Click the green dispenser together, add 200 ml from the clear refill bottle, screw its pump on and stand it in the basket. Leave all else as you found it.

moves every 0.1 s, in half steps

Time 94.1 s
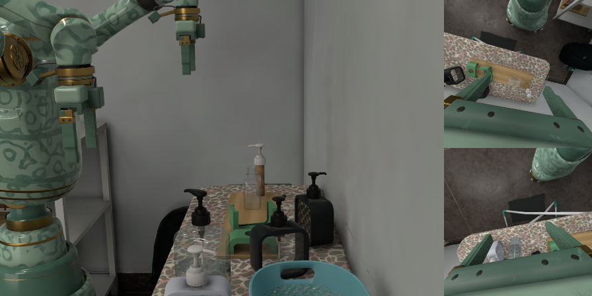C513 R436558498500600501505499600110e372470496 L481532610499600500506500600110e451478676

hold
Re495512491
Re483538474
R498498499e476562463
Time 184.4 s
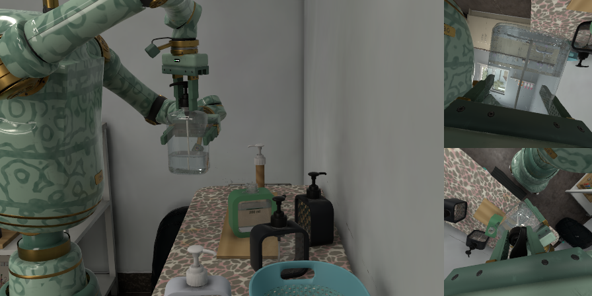C513 R482550572500600500433500574033e471481501 L478567565473517405596499472095e450565675

R496500502498610503500
R496500502498610503500
R494502501499606504500
R494502501500580503500
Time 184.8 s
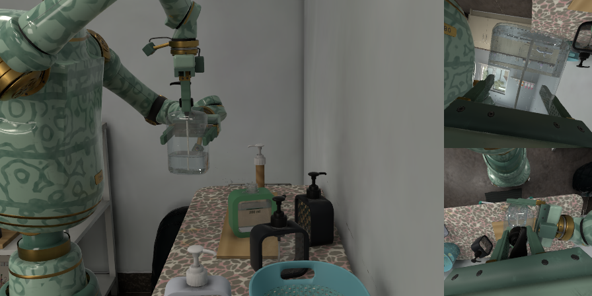C513 R482550572501600500502500600033e465470506 L478567565471517406596499471095e450565675

R496500502499550502500
R496500502499526502500
hold
hold
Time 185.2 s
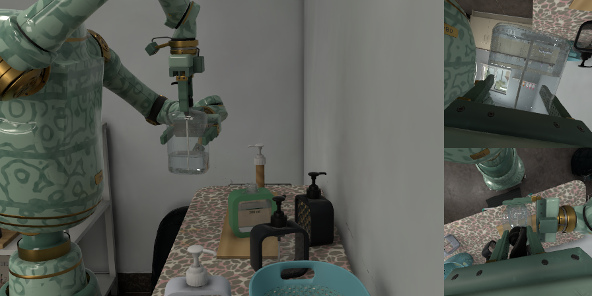C513 R482550572501600500517500599033e463468507 L478567565470516406595499469095e451565675

L504498498502494501515
hold
L503500500
L499502502503496500500
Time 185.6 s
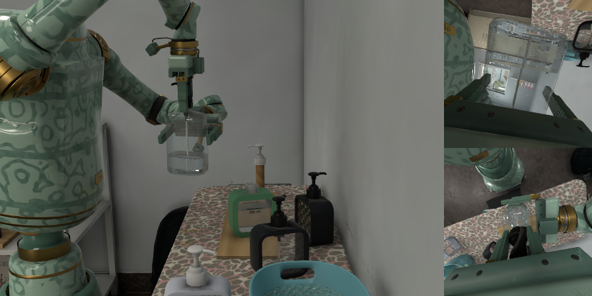C513 R481550572500600500519500598033e463468508 L478567565472517405596499471110e451565675

L499500504
L506496525
L514490550
L522488571502498501500
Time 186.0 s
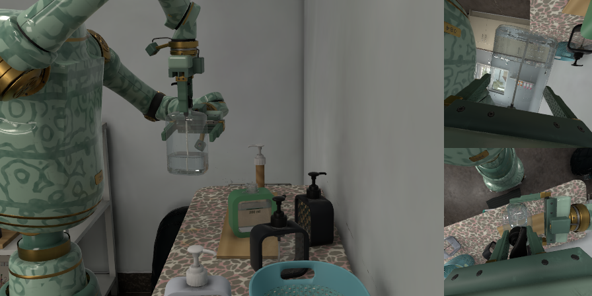C513 R481550572500600500518500598033e463468508 L480566572473517405596500472110e449562679

R498500496 L526486580503494505500
R501506476 L527492565508488509500
R506512451500502500500 L528498545512480514500
R508518425 L529504531514474518500
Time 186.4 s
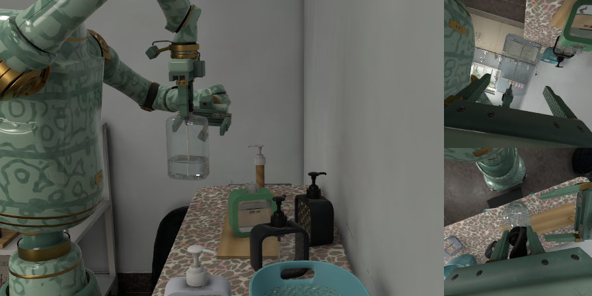C513 R482553565500600500519500598033e463468503 L486565585482522404598509484110e444555687

R509522408500502500500 L529506525515472520460
R510526401500502500500 L527506524518472519460
R511528396 L526506526518472519478
R511528396498502499500 L527506527517470521500
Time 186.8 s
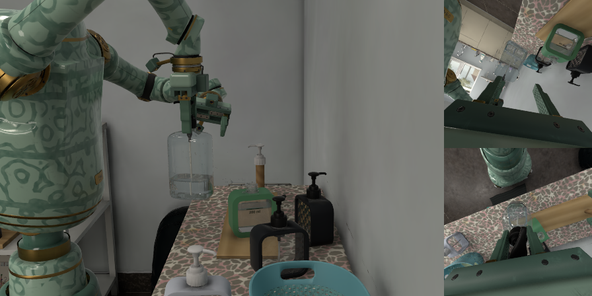C513 R485559544500600501520499598033e462471485 L492566590498533405597524506066e442548692

R512526397498504499500 L527508527517470521500
R511526399 L527506527516472518500
R512528397499502502500e473540412 L526506528516472518500
R512528397499504502500e469556407 L526506528517472521500
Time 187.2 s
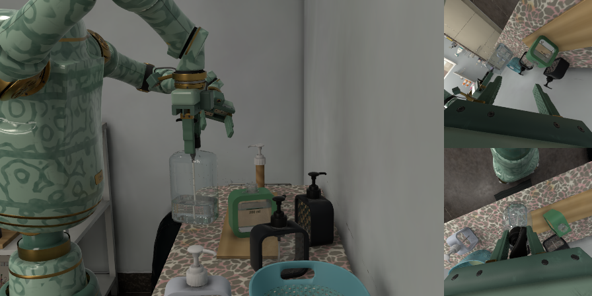C513 R487565522500600501522499597033e456478467 L498568596512545411588536530066e440541696

R512526395498504499500e462568406 L524508527517472521500
R512526395e455564416 L524508527517472521500
R512526397498502499500e450566422 L524506527518470519500
R512526397498504499500 L525506530518470519500
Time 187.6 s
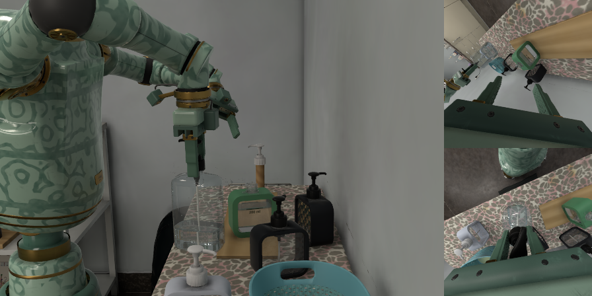C513 R489571501500600501524499597033e447492448 L504570602522558422574543553066e441536697

R514526396e447556445 L525506530515472520500
R513526400e451552456 L524510531517472521500
R512526410497502500500e458540466 L525508530518472519500
R508526435 L523506529518470519500
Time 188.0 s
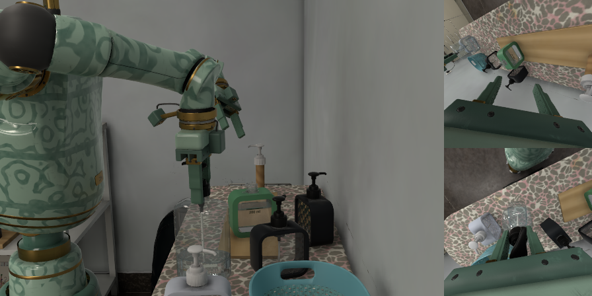C513 R492578481500600500526500597033e437503438 L509572608528570435554545571066e443534697

R504528462498502499500 L522506530517470521500
R502530484 L521508532517472521500
R502534494 L522508530517472521500
R498538499 L522506530517470521500
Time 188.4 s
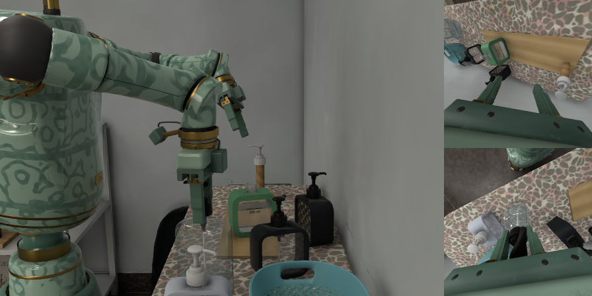C513 R492585477500600500526500597033e436507437 L514574615529582450530541586066e448532695

R500534500500500500536 L520506529517472521500
R499518502 L519506531518472519500
R499504502 L519506531518472519500
L519504531518470519500
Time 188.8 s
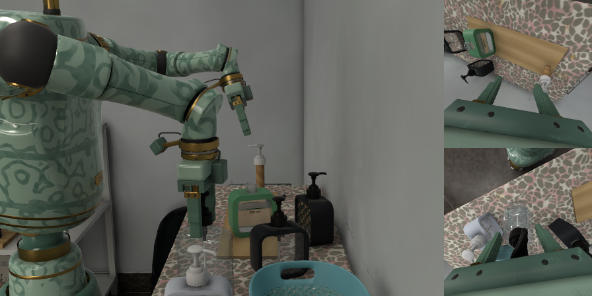C513 R492589477500600500526500597069e437509437 L519575621524591467506533594066e454531692

L519504531517470521500
L519506531517472521500
R500494500 L518506529518472519500e530482478
R498472499 L518504529518472519500
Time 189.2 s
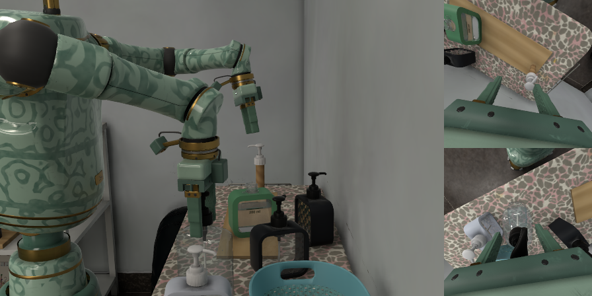C513 R492588477500600500526500597069e437508437 L523576628516597483481520596066e460529687

R497446500 L516502531518472519500
R499424504501500498500 L515504530517472521500
R500416513501498496518 L516502528516474518500
R501440537500494487500 L514502521513480513500
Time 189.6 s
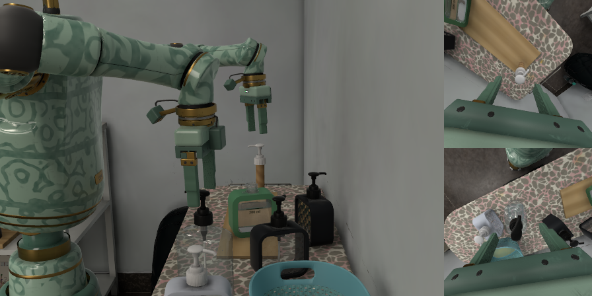C513 R492573479503600500525499597087e434504436 L527577634504600497461505592066e467525681

R503476564499490479500 L509500515510484510500
R508508586497488472500 L504500508
R509528599498486468500
R508534606500484464500
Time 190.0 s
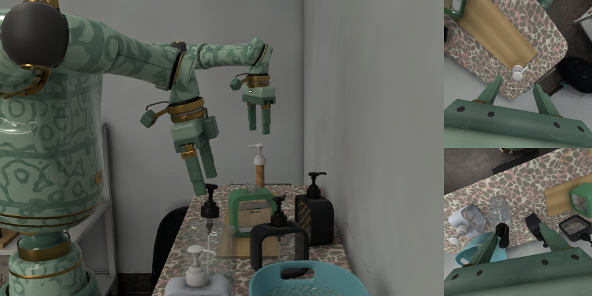C513 R494575497524597499515497599087e439502440 L528577635500600500456500590066e469524679

R505534606501484463500
R505534606501484463500
R507534607501484463500
R505532609501484463500
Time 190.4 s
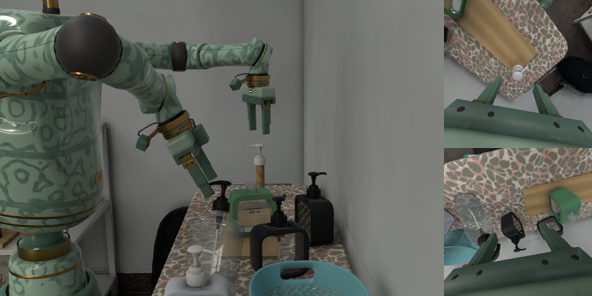C513 R496583520549587503502496600087e455507450 L527577635500600500456500590066e469524679

R505532609501484463500e581548582
R505532606501484463500e575556592
R505532606501484463500
R505530603500484464500e544592589
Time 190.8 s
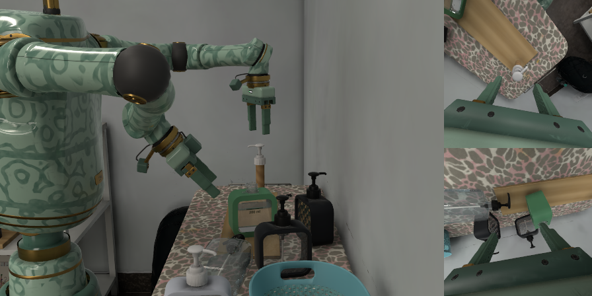C513 R498589542569572510489497599087e470519469 L528577635500600500456500590066e469525679

R504528598499486466500e526600580
R503522579500488472500
R501516557502490478500e502562545
R499508530500494487500e498538522
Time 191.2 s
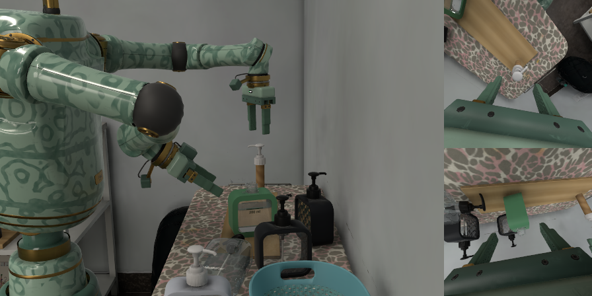C513 R498594557580558516481500598087e474535483 L527578635500600500456500590066e469524679

R500502510
R500500500501500498500
hold
R500500500
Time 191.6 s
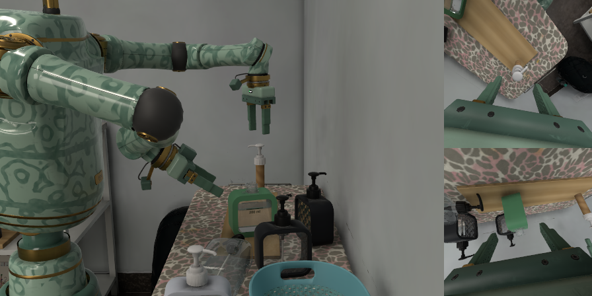C513 R498594558580557516480500598087e474538484 L527577635501600500456500590066e469524679

hold
hold
L500500500
L500502500
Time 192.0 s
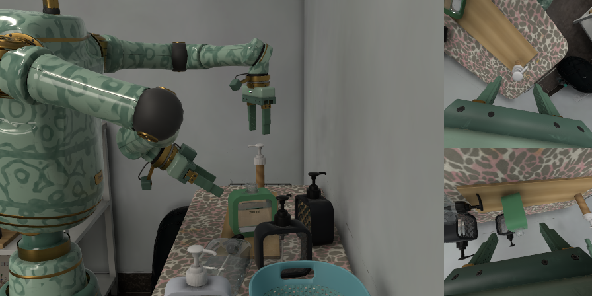C513 R498594558580557516480500598087e474538484 L528578635501600500456500590066e469524679

hold
hold
hold
R508516499500498500500 L498520499
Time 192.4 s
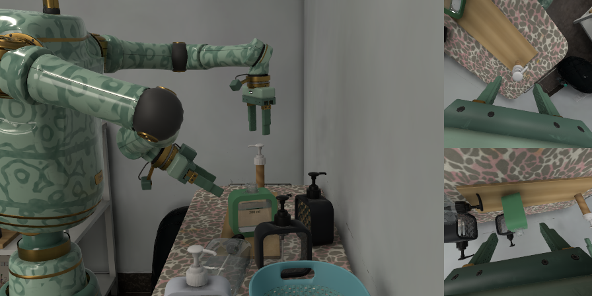C513 R499594558580557516480500598087e474538484 L528578635501600500456500590066e469525679

R520532501 L498542499
R529542502500498500500 L500562497
R530544504500496500500e493524499 L501568498
R532540505e493524499 L500564497
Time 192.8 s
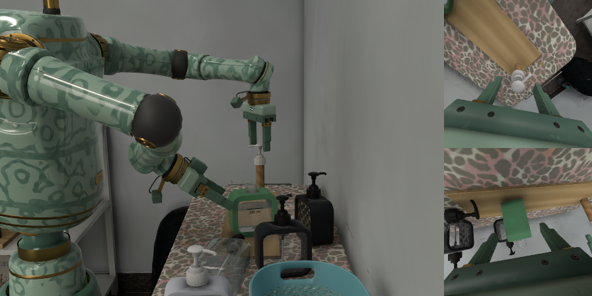C513 R505603559580557518478500598087e473541484 L528592635500600500456500590066e469530678

R532534505e497514508 L498554499
R529526505e501504511 L500542500
R523522506e503502512 L499534502
R513514503 L498520499
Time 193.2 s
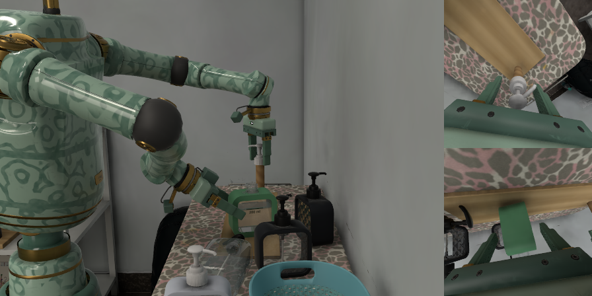C513 R511609560580557518478500598087e473543486 L528600635500600500456500590066e469535677

hold
hold
R498498499500500500460 L499498502500500500460
R500498500500500500460 L499498502500500500460
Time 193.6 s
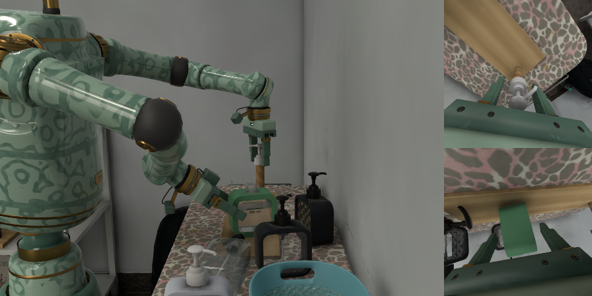C513 R511609560580557518478500598072e473543486 L528601635500600500456500590040e469536677

R499498502500500500460 L500498500500500500467
R497498500500500500486
L498494499
L497472500
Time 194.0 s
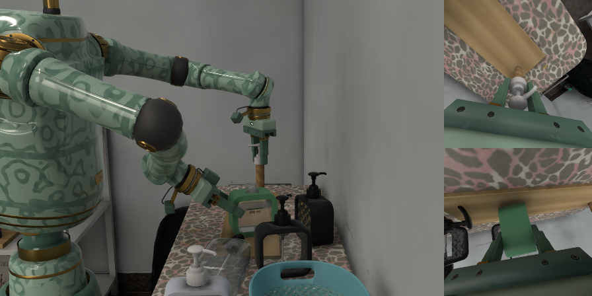C513 R511609560580557518478500598053e473543486 L528600635500600500456500590034e469535677

L497444500
L500416500
L498398499
L498390499
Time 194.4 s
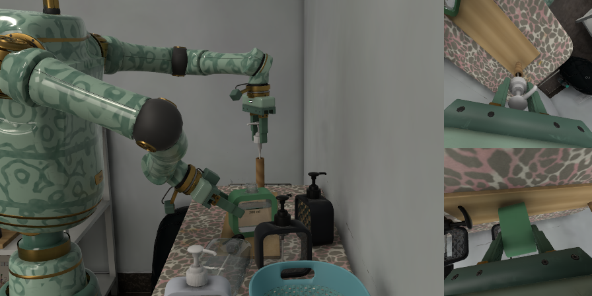C513 R511609560580557518478500598053e473543486 L528581635501600500457501590034e469528679

L496394492
R500500500 L493422464
L491454431
L488482406
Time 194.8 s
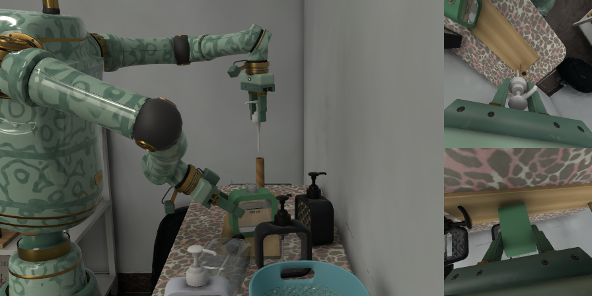C513 R511609560580557518478500598053e473543486 L526567625501600500456500590034e473519676

L488494393
L484500388
L485500386
L484502388
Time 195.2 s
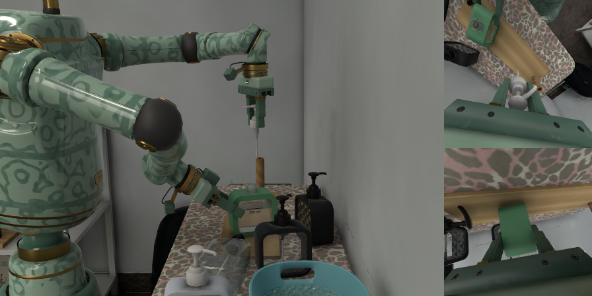C513 R511609560580557518478500598053e473543486 L523567601500600500456500590034e481517663

L484502388
L486500389
L486500389e526500413
L486500392e521502409
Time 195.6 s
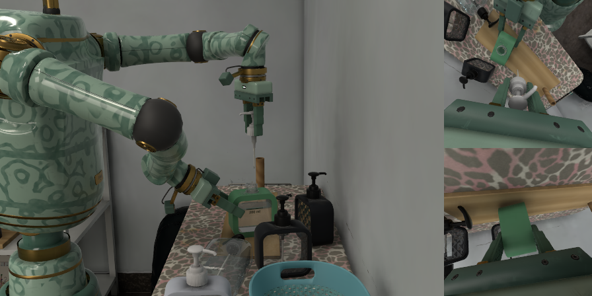C513 R511609560580557518478500598053e473543486 L520568578500600500456500590034e487516645

L487502398e515500410
L489500417e509498428
L493500441e504500447
L498498470e501502473
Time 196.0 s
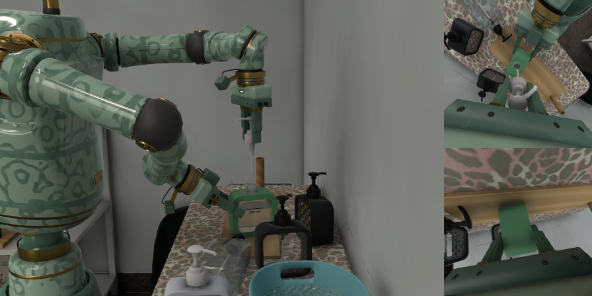C513 R511609560580557518478500598053e473543486 L518568562500600500456500590034e489516629

L497498490
hold
hold
hold
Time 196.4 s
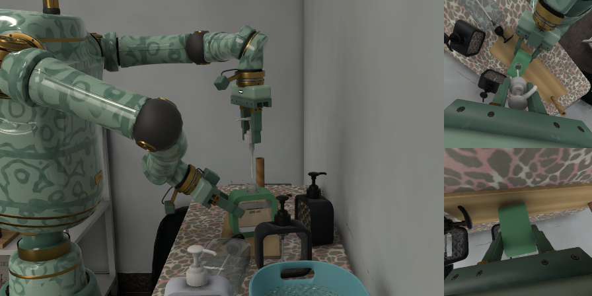C513 R511609560580557518478500598053e473543486 L518568562500600500456501590034e489516629

L498516499
L498536496
L498548496
L498552499
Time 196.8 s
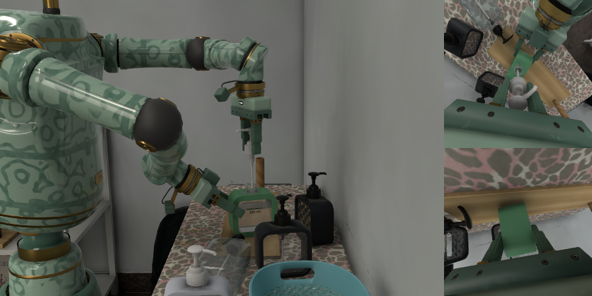C513 R511609560580557518478500598053e473543486 L518576561500600500457500590034e489520628

L499558502
L500560500
L498550499
L500538500499500502500
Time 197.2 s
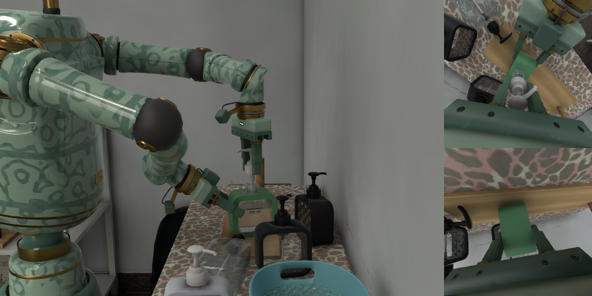C513 R511609560580557518478500598053e473543486 L518587561500600500457500590034e489527627

L502528501495500509500
L503522502491500518500
L503516502489500524500
L503512502489500524500
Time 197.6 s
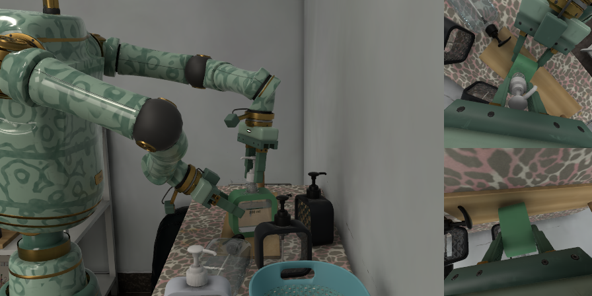C513 R511609560580557518478500598053e473543486 L519592561486599493456500590034e488532627

L500508500492500514500
L498506499496498505500
L492504497
L488502496500500500500
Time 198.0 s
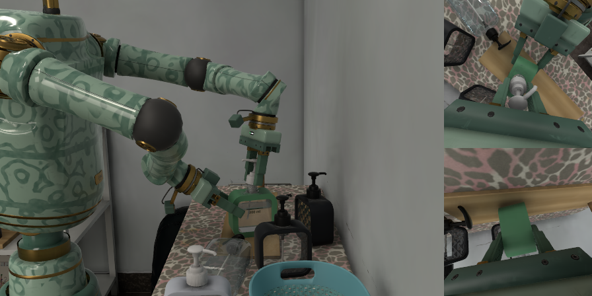C513 R511609560580557518478500598053e473543486 L518594561482598491456500590034e488534626

L487502497
L487500497
L491502493505500491500
L496502489509500482500
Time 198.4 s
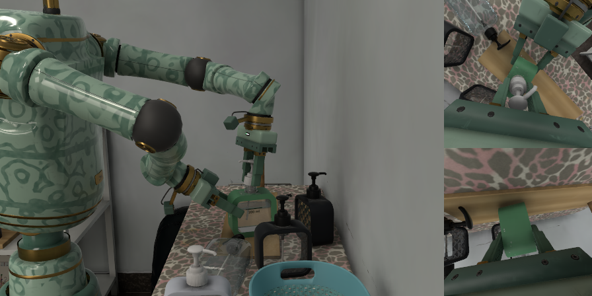C513 R511609560580557518478500598053e473543486 L517594561488599494456500590034e488533627

L495504493512500479500
L493504499510500477500
L496504502506500487500
L503504500
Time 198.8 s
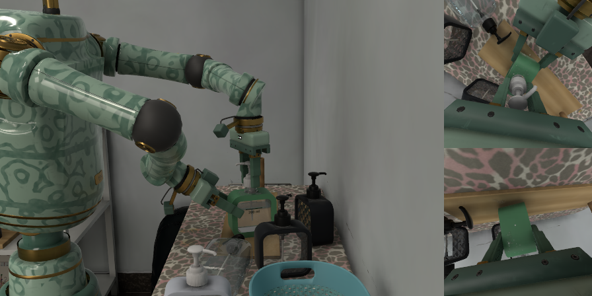C513 R511609559580557518478500598053e473543486 L517594561501600500456501590034e488532627

L506504499
L503504502
L502502504
hold
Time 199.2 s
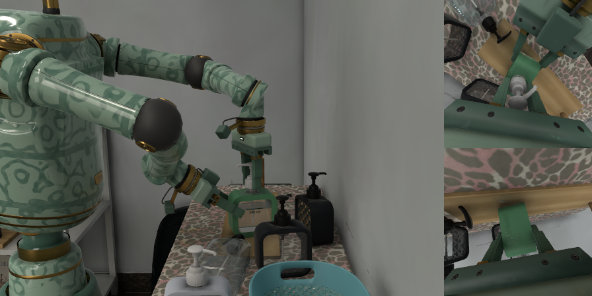C513 R511609560580557518478500598053e473543486 L518595561500600499456500590034e488532627

hold
L500500500501500498500
hold
hold
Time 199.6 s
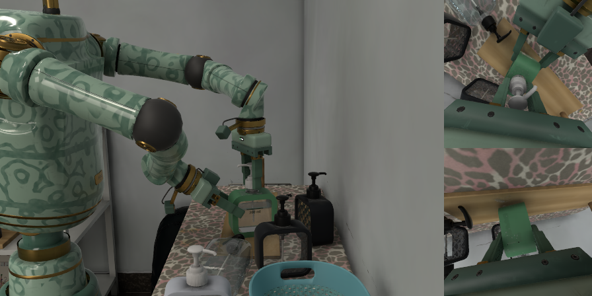C513 R511609560580557518478500598053e473543486 L518595561500600500456500590034e488532627

L500498500
hold
hold
L500502500
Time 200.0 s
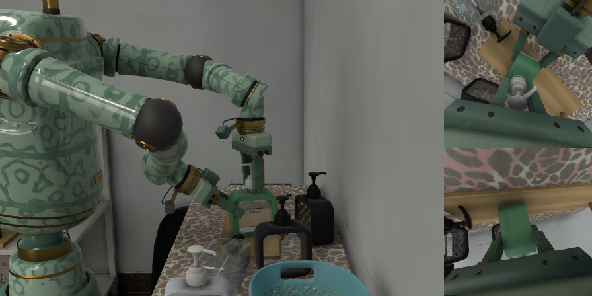C513 R511609560580557518478500598053e473543486 L518595561500600500456500590034e488532627

L502504501500508500500
L502504501500544500500
L500502500500584500500
L500500500501606498500
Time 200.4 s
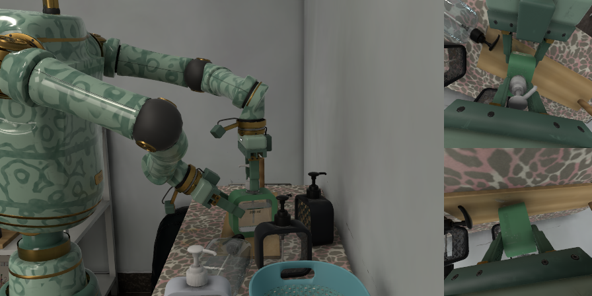C513 R511609560580557518478500598053e473543487 L518596561500600500496500600034e488534627

L500500500501610498500
L500500500501610498500
L500500500500608500500
L500500500500608500500
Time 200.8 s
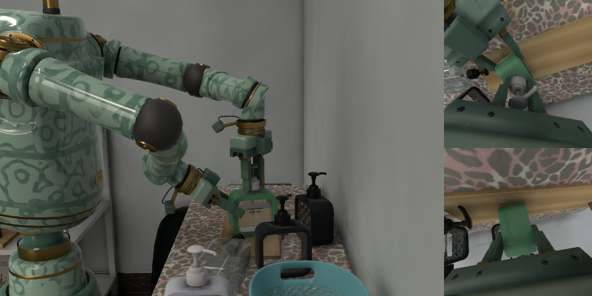C513 R511609560580557518478500598053e473543487 L518596561500600500569500573034e487538626

L500500500501610498500
L500500500500610497500
L500500500500608497500
L500500500501608498500
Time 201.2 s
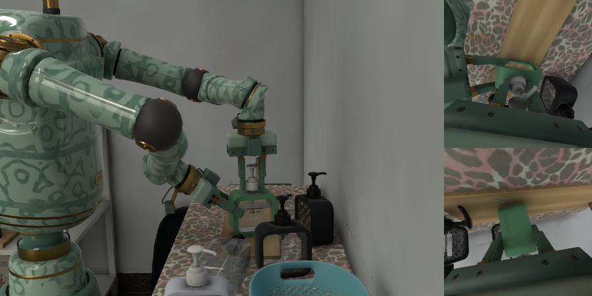C513 R511609560580557518478500598053e473543487 L518596561500600500600500501034e486541626

L501500498501610498500e492522494
L501502498501610498500
L500502500500610497500
L500502500500608497500
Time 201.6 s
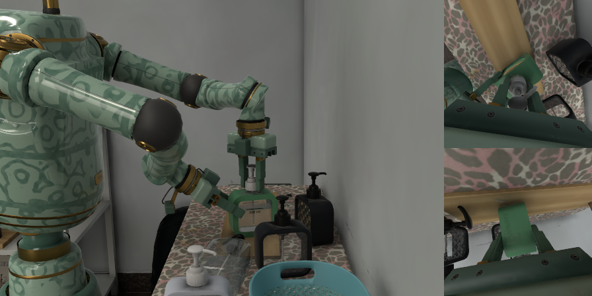C513 R511609560580557518478500598053e473543486 L518596561500600500570500429034e484545625

L500502500501608498500
L501502498501610498500
L500502500498610499500
L500502500498610499500
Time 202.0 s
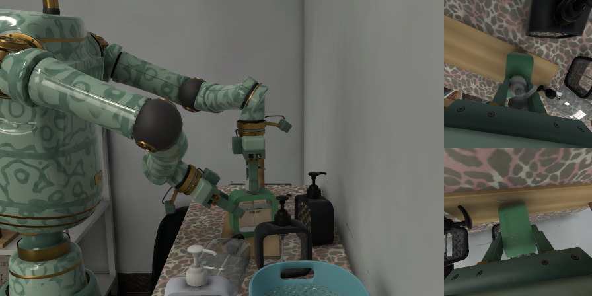C513 R511609560580557518478500598053e473543487 L518597561500600500498500400034e483547624

L500502500500608497500
L501502498501608498500
L501502498500610500500
L500502500498610499500
